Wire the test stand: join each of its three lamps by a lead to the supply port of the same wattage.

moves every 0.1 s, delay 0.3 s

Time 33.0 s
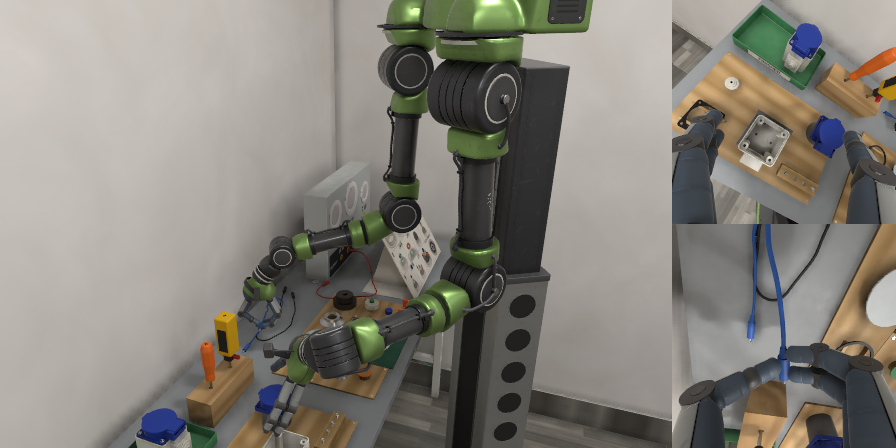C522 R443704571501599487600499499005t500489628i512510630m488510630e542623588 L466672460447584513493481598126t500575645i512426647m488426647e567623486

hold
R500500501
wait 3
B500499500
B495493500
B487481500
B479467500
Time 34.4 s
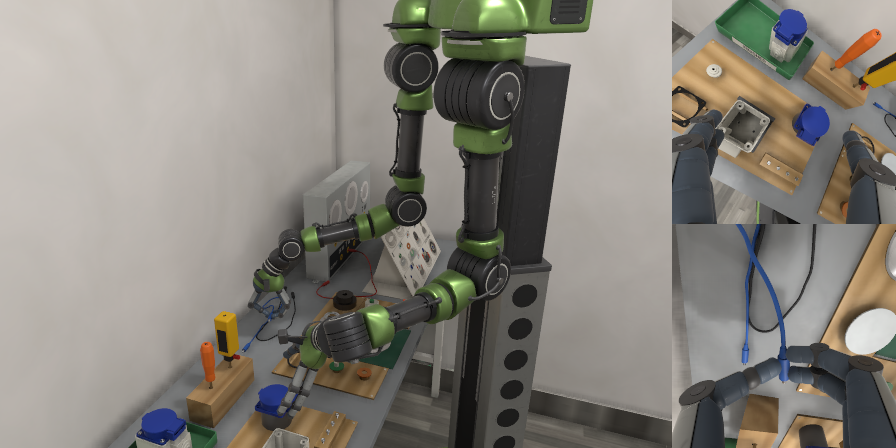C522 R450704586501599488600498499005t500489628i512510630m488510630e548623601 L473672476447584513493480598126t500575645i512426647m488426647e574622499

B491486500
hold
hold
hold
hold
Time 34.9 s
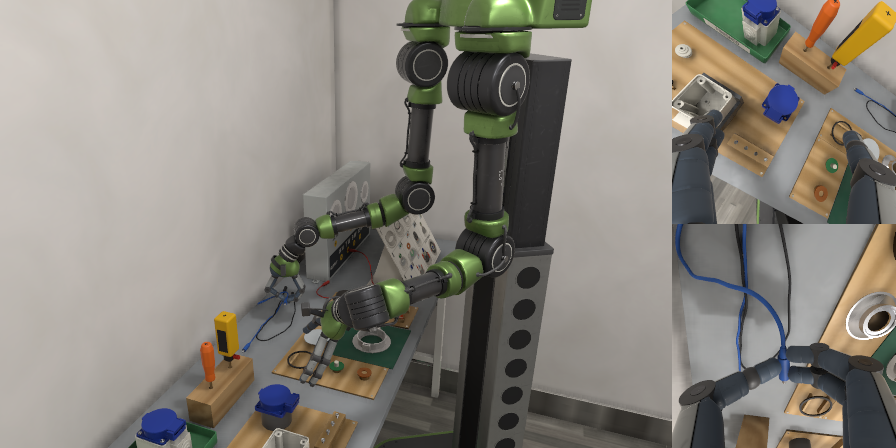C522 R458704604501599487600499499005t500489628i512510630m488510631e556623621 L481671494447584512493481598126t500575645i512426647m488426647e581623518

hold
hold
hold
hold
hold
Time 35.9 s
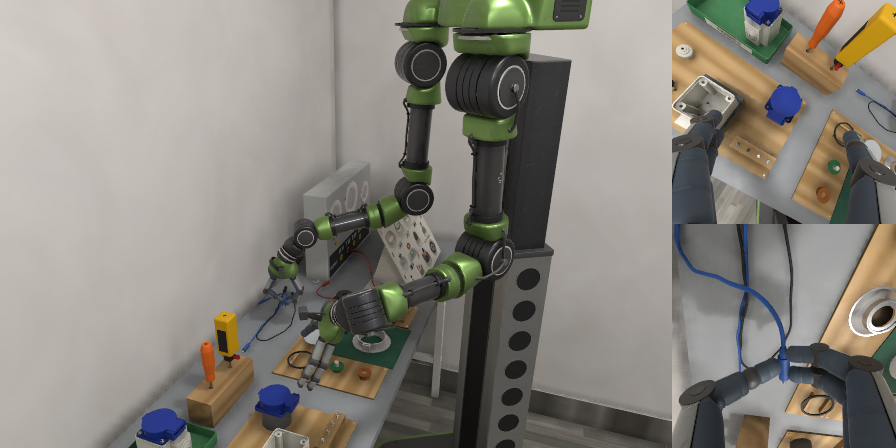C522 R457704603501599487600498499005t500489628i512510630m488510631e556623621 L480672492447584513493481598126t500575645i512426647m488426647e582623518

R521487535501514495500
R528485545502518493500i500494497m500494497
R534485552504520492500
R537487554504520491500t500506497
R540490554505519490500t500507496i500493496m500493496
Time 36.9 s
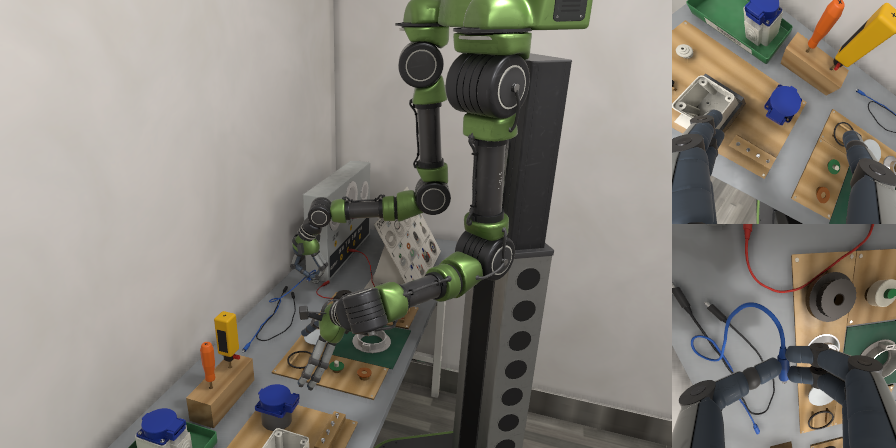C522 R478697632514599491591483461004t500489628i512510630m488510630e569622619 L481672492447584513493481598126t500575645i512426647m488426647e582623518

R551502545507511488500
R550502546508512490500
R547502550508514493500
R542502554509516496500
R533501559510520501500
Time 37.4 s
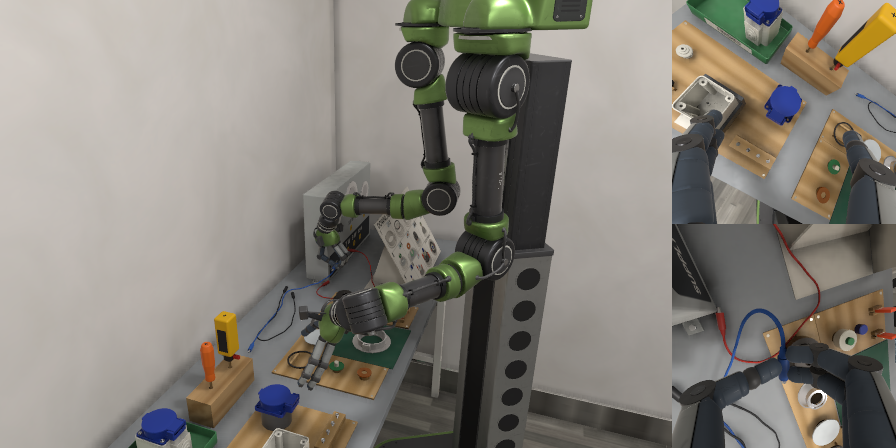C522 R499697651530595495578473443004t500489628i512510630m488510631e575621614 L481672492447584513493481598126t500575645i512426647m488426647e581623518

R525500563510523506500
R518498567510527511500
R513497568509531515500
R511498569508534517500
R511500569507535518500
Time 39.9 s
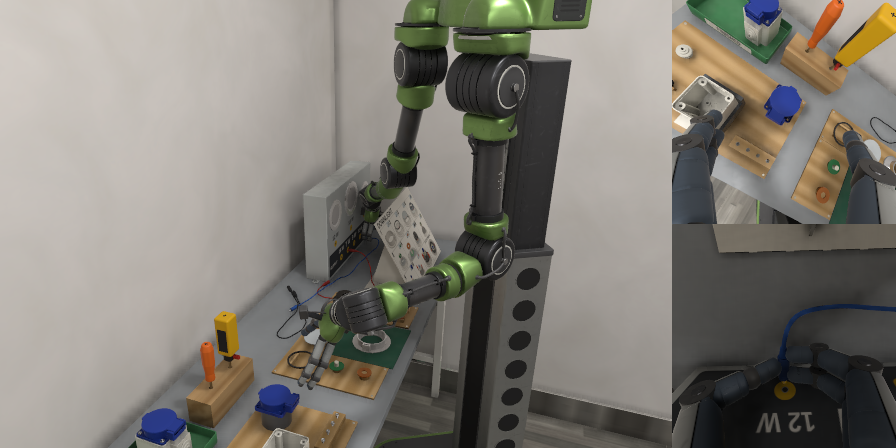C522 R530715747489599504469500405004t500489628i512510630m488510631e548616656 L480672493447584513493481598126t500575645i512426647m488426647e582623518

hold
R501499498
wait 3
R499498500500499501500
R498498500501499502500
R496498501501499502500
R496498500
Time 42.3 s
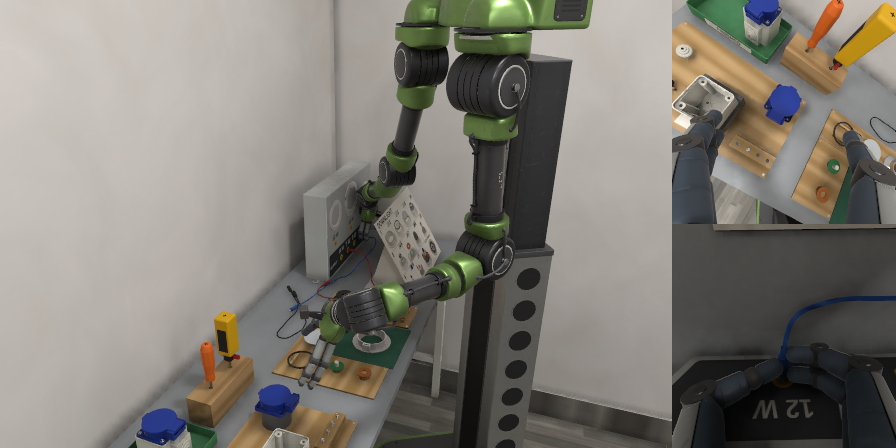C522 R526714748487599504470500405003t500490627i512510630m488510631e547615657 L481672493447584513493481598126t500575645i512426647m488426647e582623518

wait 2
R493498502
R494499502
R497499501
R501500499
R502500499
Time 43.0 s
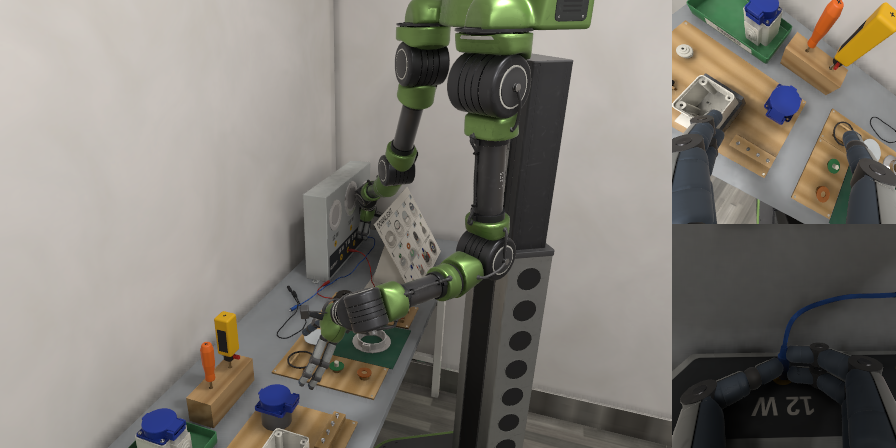C522 R525714749487599504470500405003t500490627i512510630m488510631e546615659 L481672493447584513493481598126t500575645i512426647m488426647e582623518

R502500498t500510495i500488493m500488492
Rt500503499i500496498m500496498
Rt500499500i500501500m500501500
Rt500498500i500502500m500502500
Rt500497500i500503500m500504500
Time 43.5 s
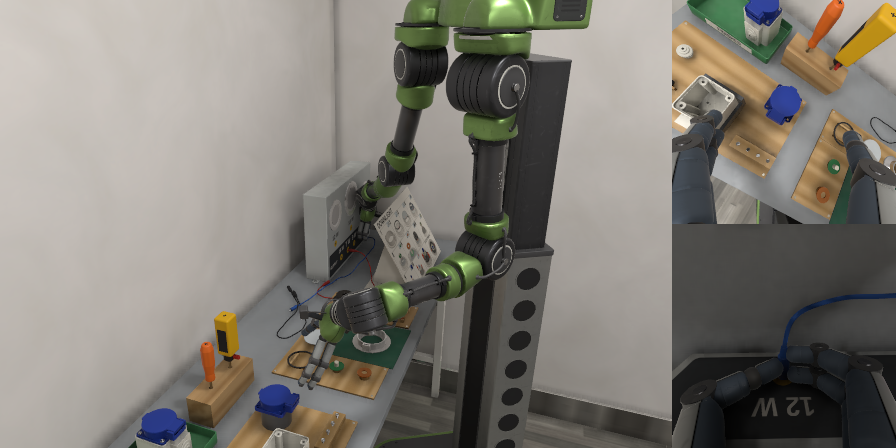C522 R525714749487599504470500405003t500490627i512510630m488510631e546615658 L481672493447584513493481598126t500575645i512426647m488426647e581623518

Rt500496500i500504500m500505500
R501499499t500492501i500507500m500508500
Rt500491501m500506500
Rt500495501
hold
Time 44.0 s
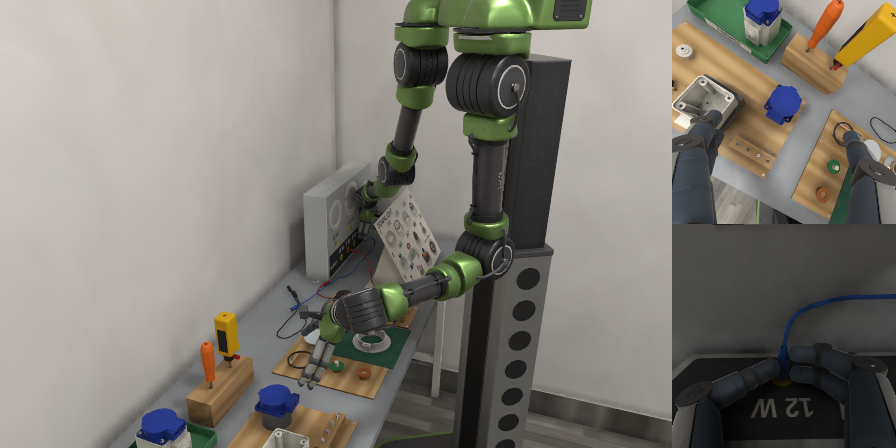C522 R525715749487599504470500405010t500487628i512514631m488513631e546615658 L481672493447584513493481598126t500575645i512426647m488426647e581623518

hold
hold
R504492491500503501500
R506485480501508501500
R503482460501517501500
R498482443502524501500
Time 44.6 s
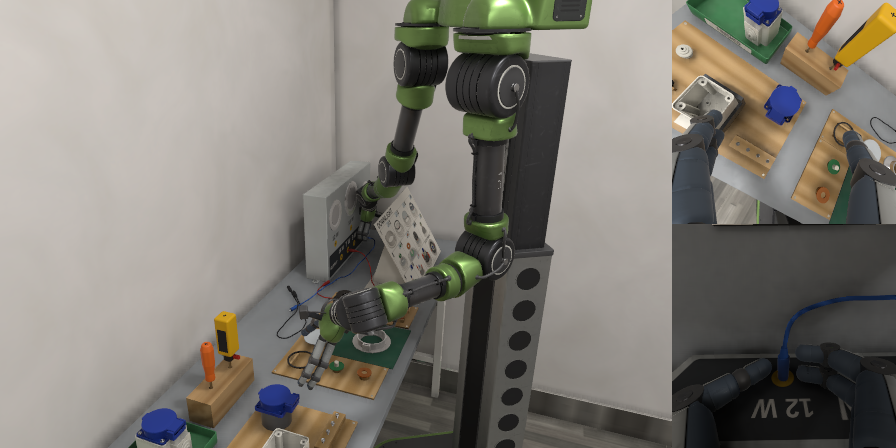C522 R525714749487599504470500405023t500479629i512519631m488519631e547615658 L481672493447584513493481598126t500575645i512426647m488426647e582623518

R493486431502529502500
R490491427503530502500
R489495427502529503500
R488498427502528503500
R486500428501528504500
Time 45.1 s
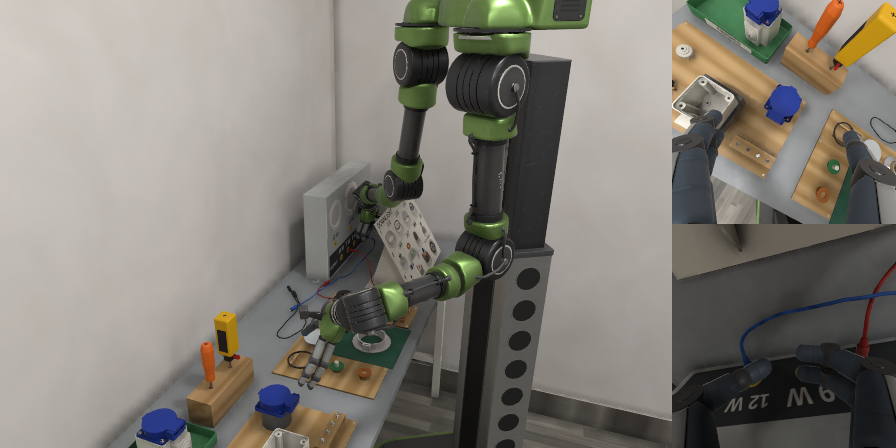C522 R525709732487599509448501414023t500479629i512519631m488519631e550622637 L481672493447584513493481598126t500575645i512426647m488426647e582623518

R484501428501528505500
R483501428501529506500
R482502427500530507500
R481504428500530507500
R478506429499530506500
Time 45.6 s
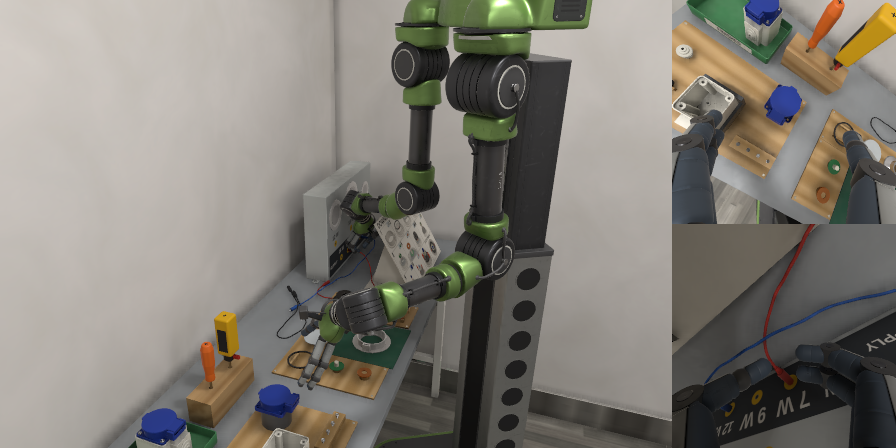C522 R518707702488598518418500443023t500479629i512519631m488519631e559623617 L480672493447584513493481598126t500575645i512426647m488426647e582623518

R470508435498531505500
R461509443495533503500
R449510457492533502500
R440510470490532500500
R441510482490527499500
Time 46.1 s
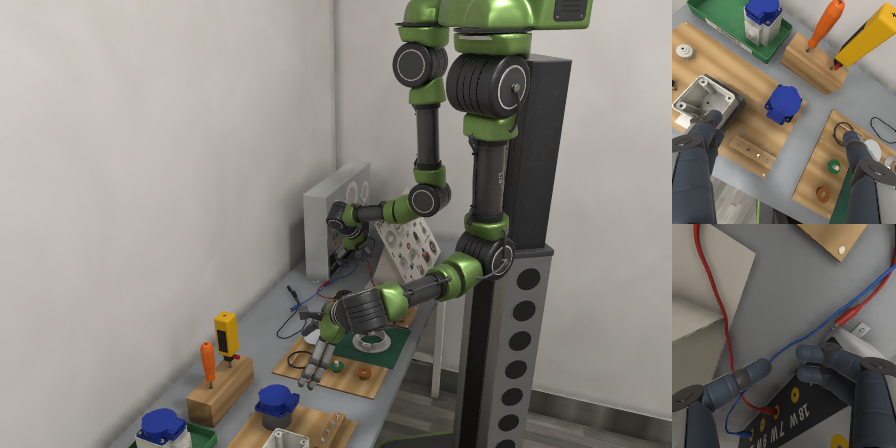C522 R509709673488596525402493482023t500479629i512519631m488519631e566623615 L481672492447584513493481598126t500575645i512426647m488426647e582623518

R447509490491522499500
R460508495493516499500
R472508498494511500500
R485507499496507500500
R493505500
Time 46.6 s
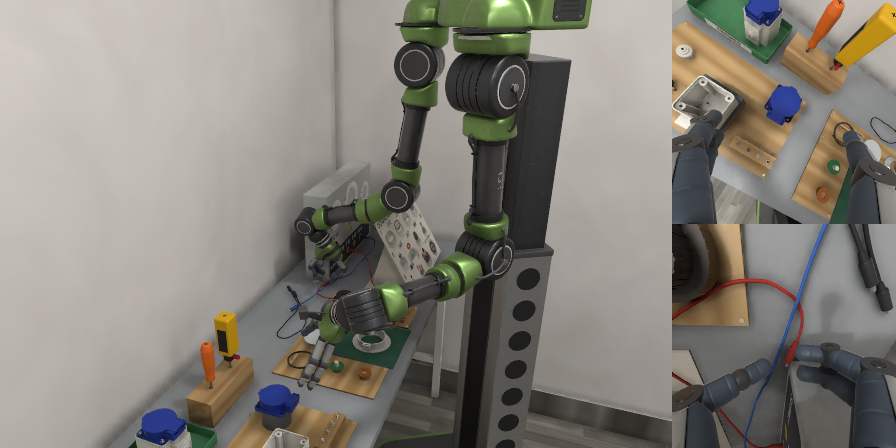C522 R486714661497598518404493525023t500479629i512519631m488519631e544622626 L480672492447584513493481598126t500575645i512426647m488426647e582623518

R498503500
hold
hold
hold
R500507500499499500500
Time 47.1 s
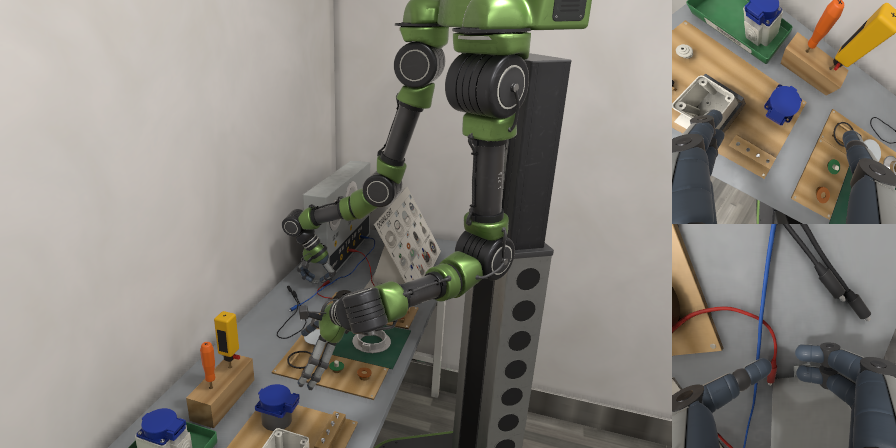C522 R479716661499599513407495536023t500479629i512519631m488519631e533620630 L481672493447584513493481598126t500575645i512426647m488426647e582623518

R500513500498499499500
R500518500497499498500
R500518500497500498500
R501515500497500499500
R503511500497500500500
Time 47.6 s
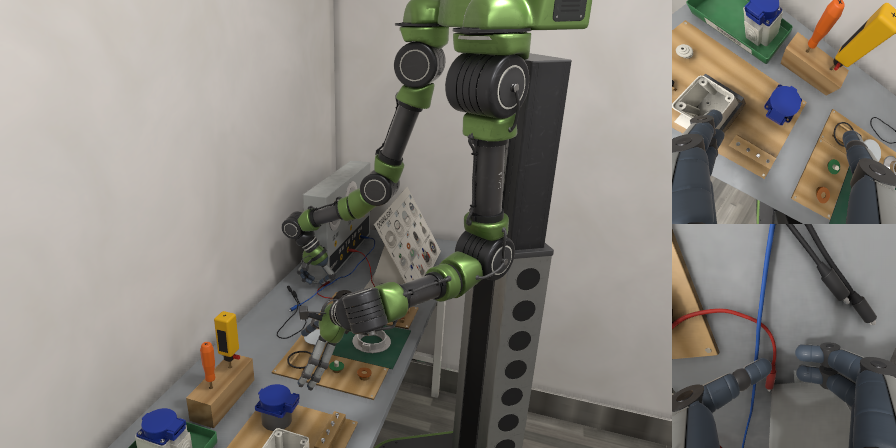C522 R479719661500599512407496535023t500479629i512519631m488519631e531619631 L481672492447584513493481598126t500575645i512426647m488426647e582623518

R508506501
R511503502498500499500
Rt500500501
hold
R504501500t500498502
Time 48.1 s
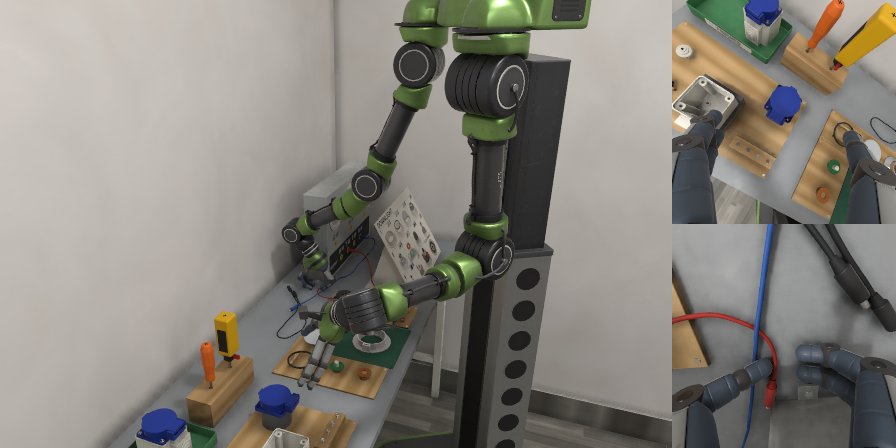C522 R479725661501600508406498535022t500480628i512519631m488519631e525617634 L480672492447584513493481598126t500575645i512426647m488426647e582623518

Rt500502502i500496501m500495500
Rt500503501i500495500
Rt500504501i500495500m500495500
Rt500504501i500495500m500495500
Rt500504501i500495500m500495500
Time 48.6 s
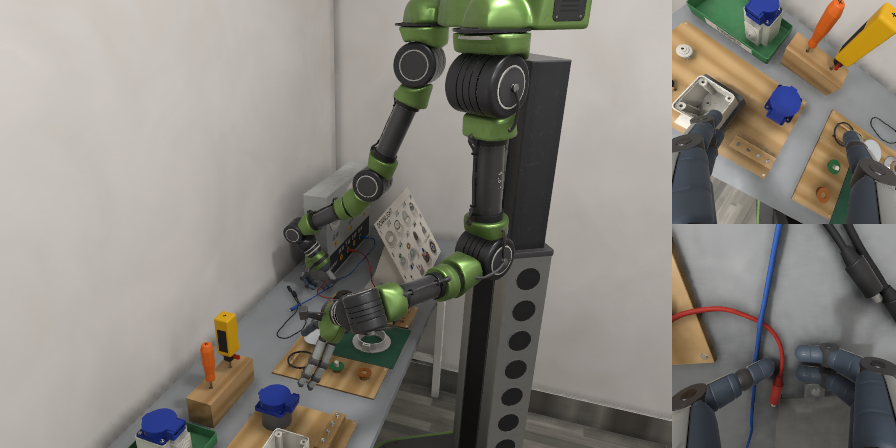C522 R481725661502600506407500536018t500483629i512518631m488517631e526617635 L480672492447584513493481598126t500575645i512426647m488426647e582623518

Rt500504501i500495500m500495500
Rt500504501i500495500m500495500
Rt500504501i500495500m500495500
Rt500504501i500495500m500495500
Rt500504501i500495500m500494500
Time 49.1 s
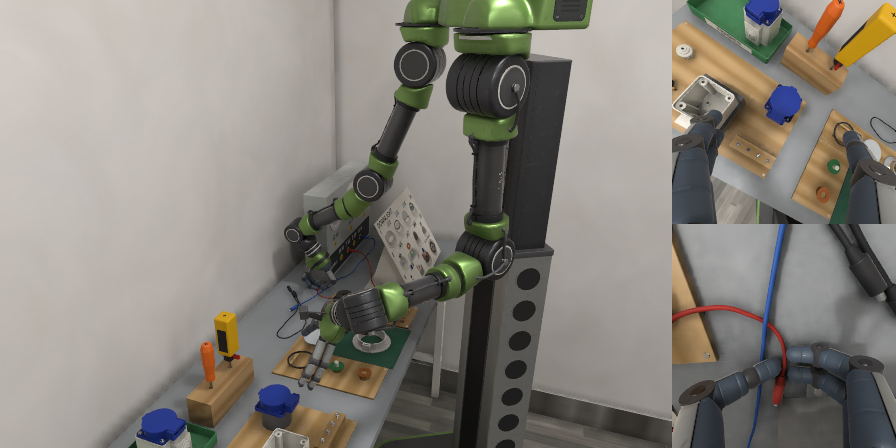C522 R482725661503600506407500535004t500489629i512510631m488510631e526617635 L481672492447584513493481598126t500575645i512426647m488426647e582623518

Rt500504501i500495500m500494500
Rt500499500i500494499m500494499
Rt500501499i500498499m500497498
Rt500505497i500496497m500496496
Rt500508497i500496497m500495496
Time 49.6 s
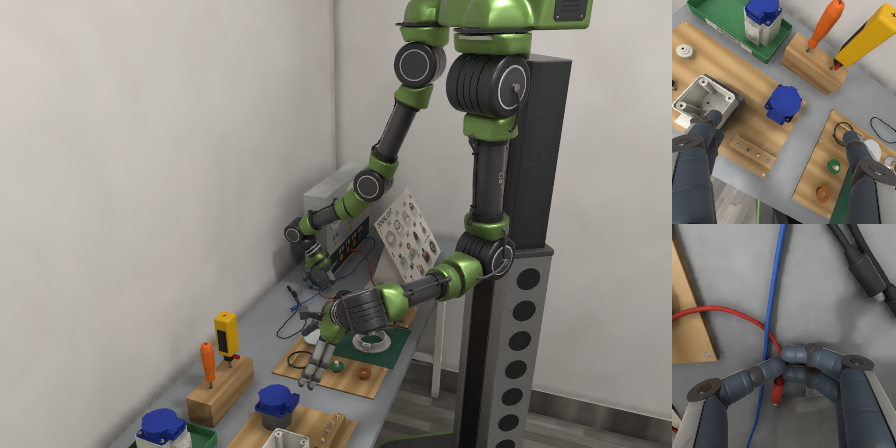C522 R482724661502600506406500535000t500492630i512506632m488505633e526617635 L481672492447584513493481598126t500575645i512426647m488426647e582623518

Rt500508496i500495497m500494496
R500501499
R498500497
R494498494
R487497490
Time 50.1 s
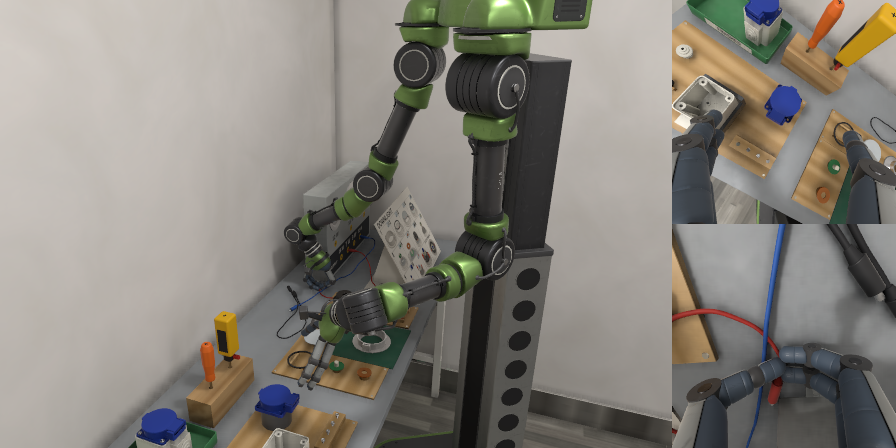C522 R481725661502600506406500535000t500493629i512504631m488503631e526617635 L481672492447584513493481598126t500575645i512426647m488426647e582623518

R480497486
R478498485
R481500487
R488500491t500502498i500500498m500499498
Rt500494500i500507500m500507499
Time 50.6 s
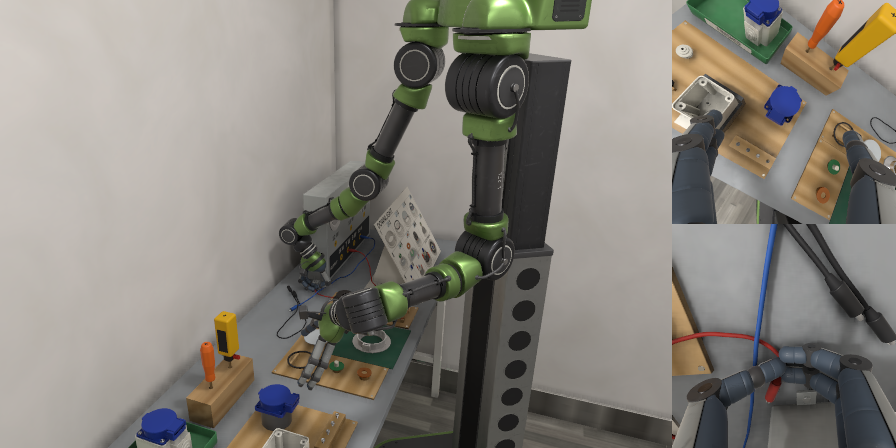C522 R476724658502600507406500535000t500493629i512504631m488503631e523616634 L480672493447584513493481598126t500575645i512426647m488426647e582623518

Rt500489500i500512500m500513499
Rt500489501i500512501m500513500
hold
Rm500504500
Ri500501500m500501500
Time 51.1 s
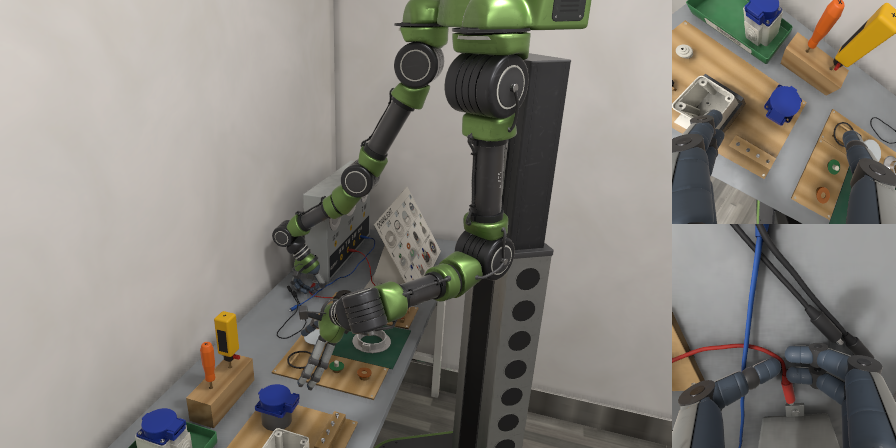C522 R472725655502600507406500535009t500486629i512512630m488512630e517613635 L480672493447584513493481598126t500575645i512426647m488426647e582623518

R501498500t500498500i500502500m500502500
R502491502501501500500
R503484504502503500500
R507479509503507500500
R511478513504510500500
R513484514504510500500
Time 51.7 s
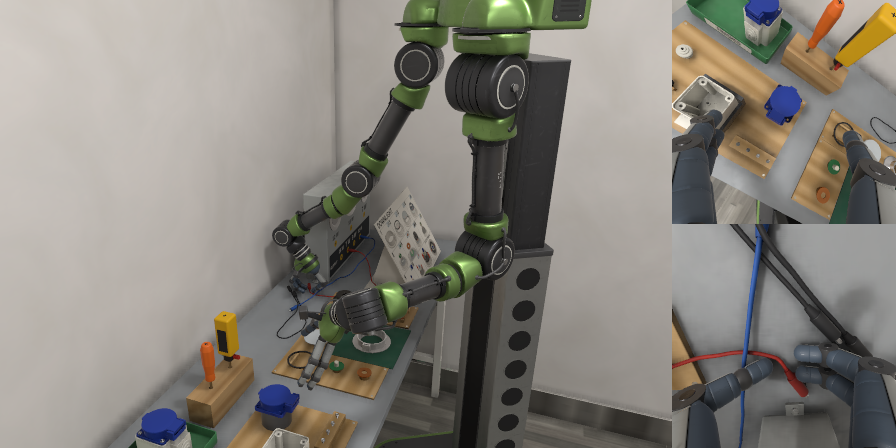C522 R472724655502600507407500536021t500480629i512518631m488519630e518614635 L480672493447584513493481598126t500575645i512426647m488426647e582623518

R511491513503508500500
R507497509502505500500
R504500506
hold
hold
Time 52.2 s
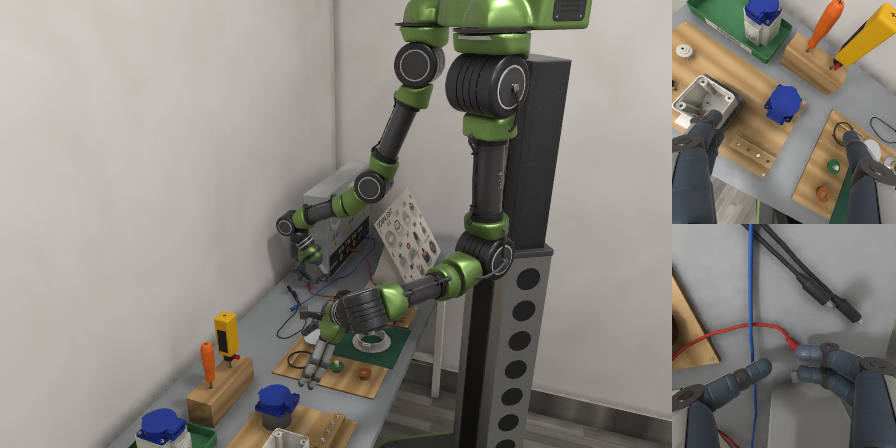C522 R476717660504599511411498546022t500480629i512519631m488519630e527618633 L481672492447584513493481598126t500575645i512426647m488426647e582623518

hold
hold
R500494500500496500500
R499490500500491500500
R496491500500479500500
R494495501500468500500
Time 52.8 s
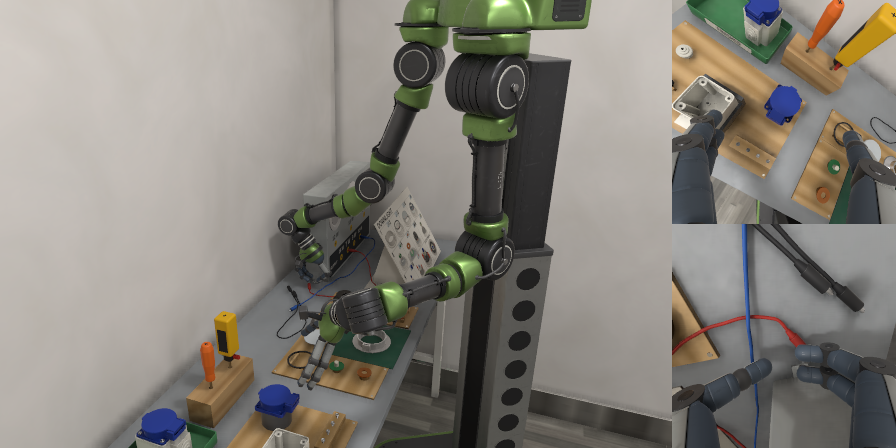C522 R477717661504599512412498548022t500480629i512519631m488519630e528618633 L480672493447584513493481598126t500575645i512426647m488426647e582623518

R493499501500459499500
R493501501500457499500
R494502501500462500500
R495504501500471500500
R497504501500483500500
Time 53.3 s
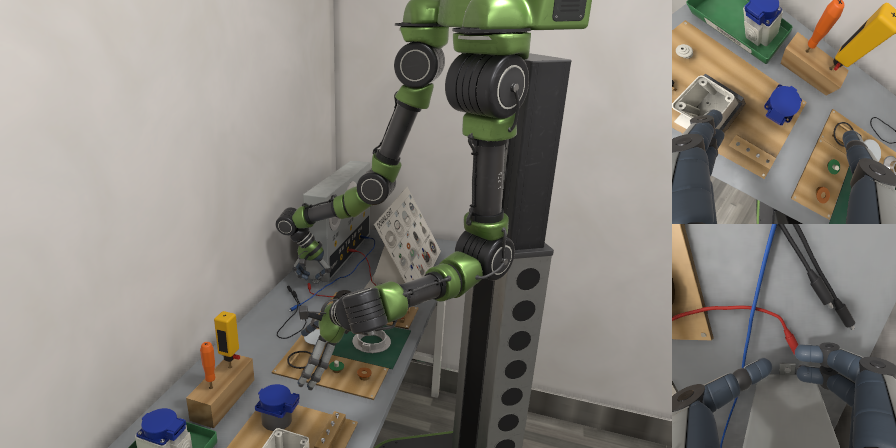C522 R475714662500599512402498518022t500480629i512519631m488519630e529619631 L481672493447584513493481598126t500575645i512426647m488426647e582623518

R499504500
R500503500
R501502500
hold
hold
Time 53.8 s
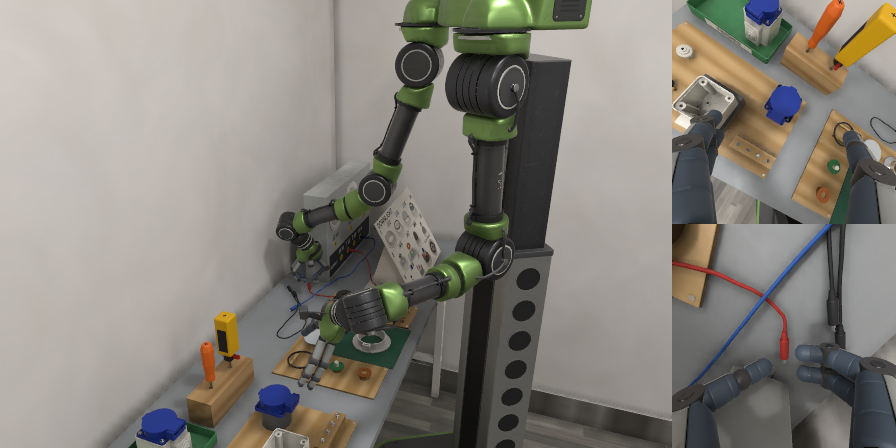C522 R472716662496599511402499479022t500480629i512519631m488519630e530619629 L481672492447584513493481598126t500575645i512426647m488426647e582623518

hold
hold
R500507499
R500514499500499501500
R500518499
R501518499
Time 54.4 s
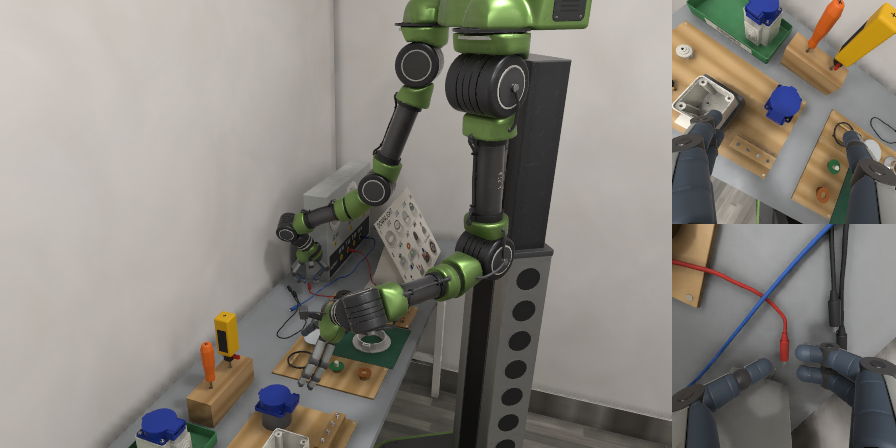C522 R472717662496599511402498479022t500480629i512519631m488519630e529619629 L481672492447584513493481598126t500575645i512426647m488426647e582623518

R501515500
R501512500
hold
hold
Rt500504501i500495500m500495500
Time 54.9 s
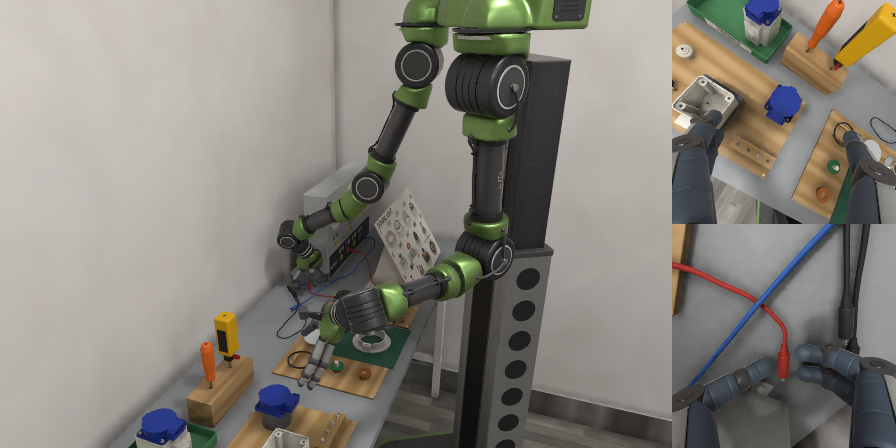C522 R472724662495599511402498478022t500480629i512519631m488519630e525617631 L480672492447584513493481598126t500575645i512426647m488426647e582623518

hold
Rt500504501i500495500m500495500
R501502499t500504501i500495500m500495500
Rt500504501i500495500m500495500
Rt500504501i500495500m500495500
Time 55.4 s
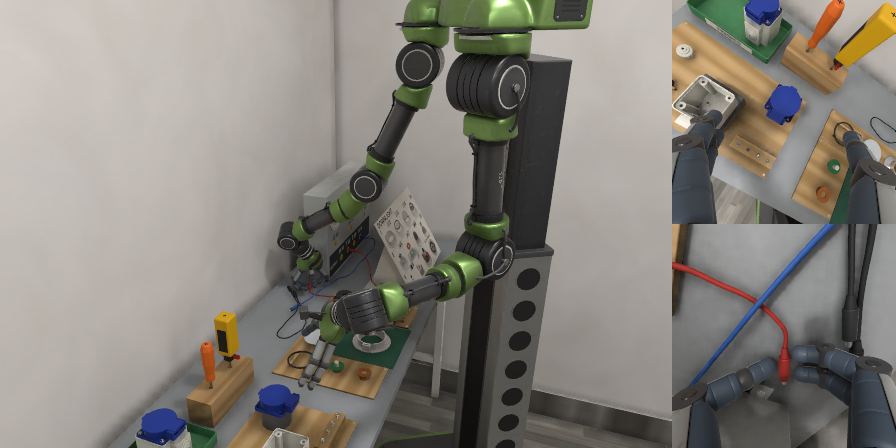C522 R472725662495599511402498478015t500483629i512515630m488515631e523616631 L481672492447584513493481598126t500575645i512426647m488426647e582623518

Rt500501501i500500501m500495500
Ri500499499m500499499
Rt500504498i500496498m500497498
Rt500508495i500493496m500494496
R501500500t500509495m500493496
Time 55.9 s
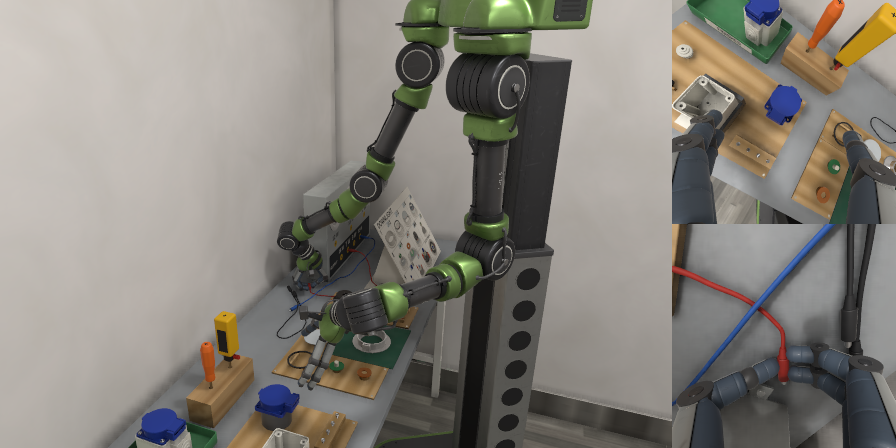C522 R472725662495599511402498478007t500487629i512511631m488510631e523617631 L481672492447584513493481598126t500575645i512426647m488426647e582623518

R501495500i500493497m500493496
R501490500
R501485500
R501482500i500492496
R502480500
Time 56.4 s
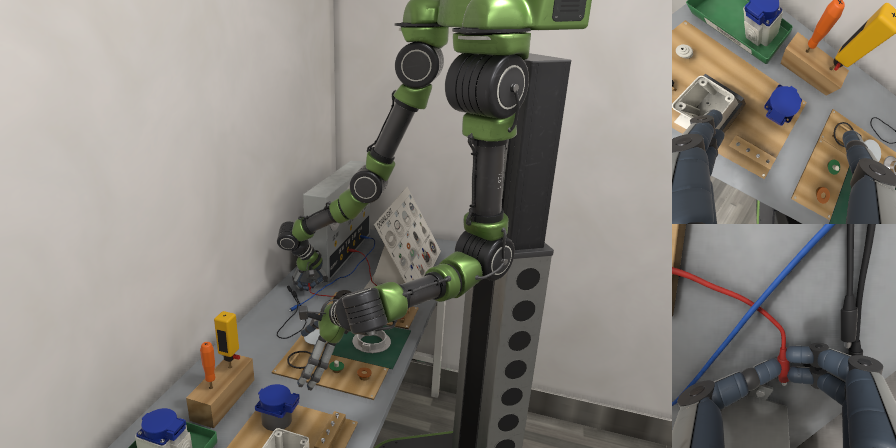C522 R472724662495599511402498478004t500489627i512510630m488510630e523617631 L480672492447584513493481598126t500575645i512426647m488426647e582623518

R502482500
hold
hold
hold
R500499500
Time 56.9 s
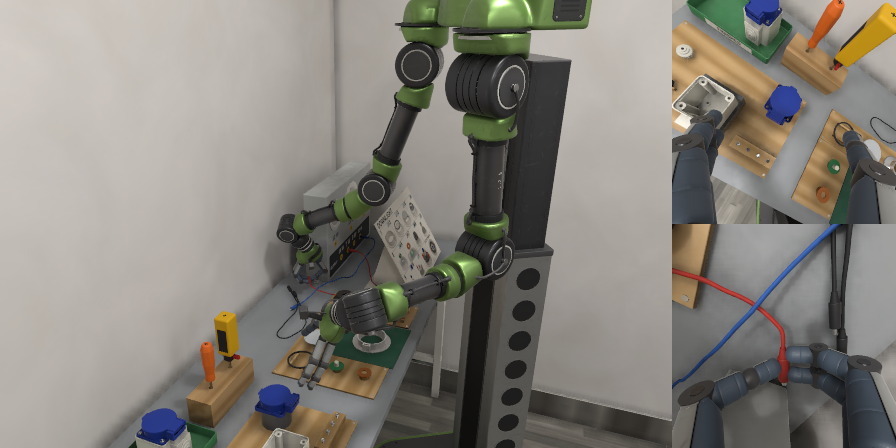C522 R472717662495599511402498478004t500489628i512510630m488510630e529619629 L481672492447584513493481598126t500575645i512426647m488426647e582623518

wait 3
R504489499503501501500
R509478498507502502500
R522467496516506506500
R535461496525509509500
R547462499532512513500
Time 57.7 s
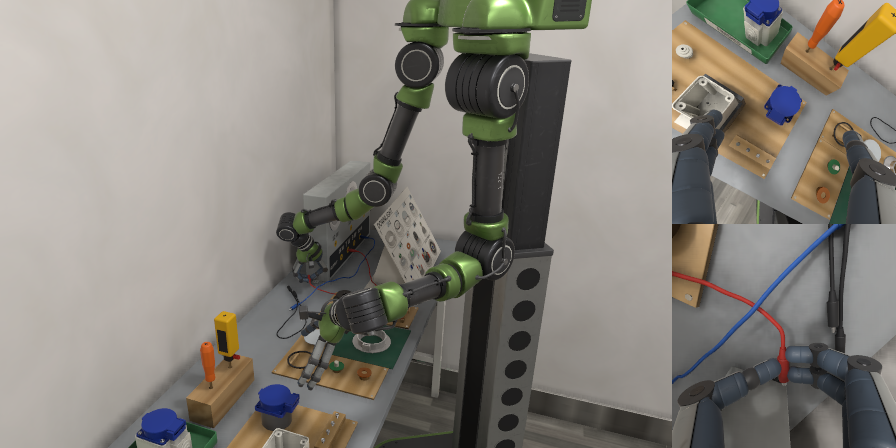C522 R472716662495599512402498478004t500489628i512510630m488510630e530619629 L480672493447584513493481598126t500575645i512426647m488426647e582623518

R553464504535512515500
R555470514534510515500
R554475525529507513500
R548482538521503508500
R542487548513499503500
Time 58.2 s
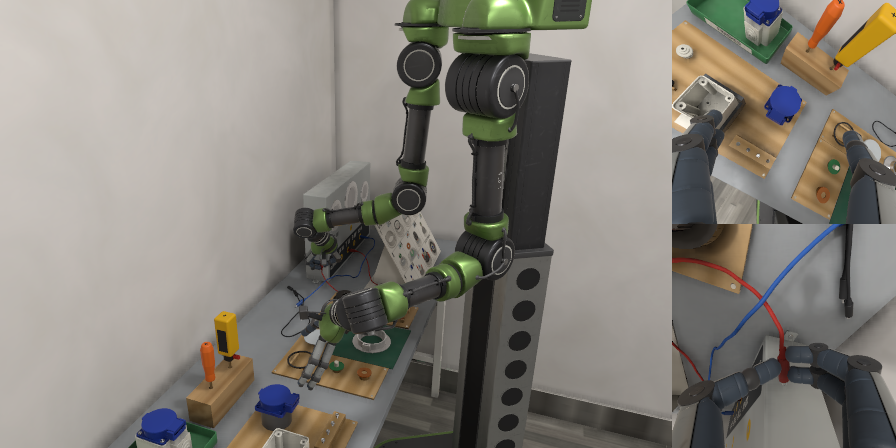C522 R486701662487588546401491489004t500489628i512510630m488510630e556623621 L481672492447584513493481598126t500575645i512426647m488426647e582623518

R536491555506495497500
R531493559500492493500
R527495561496489489500
R525497563493487487500
R524498564490483484500
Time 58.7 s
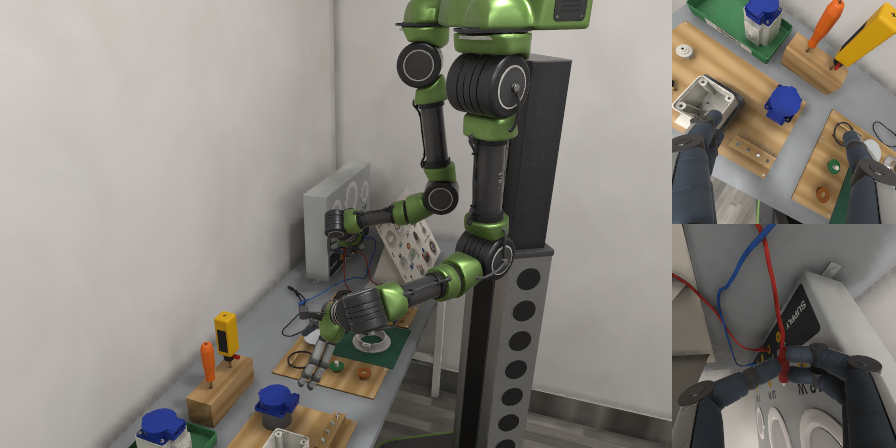C522 R505693678481570569402484488004t500489628i512510630m488510630e576621615 L481672492447584513493481598126t500575645i512426647m488426647e581623518

R524498565489479482500
R526499565487474481500
R527499566487470480500
R527500566487468481500
R526500566487467483500
